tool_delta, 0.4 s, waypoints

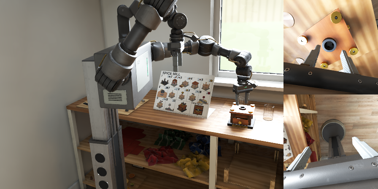R 154 288 1219, 0 100 0, -30 0 -95, 110. L 588 617 1525, 0 100 0, -95 0 -30, 54. Base. Camera 755, -2 33 95, 100 6 0

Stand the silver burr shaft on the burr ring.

R500500500 L427630465500500508473 B500500500
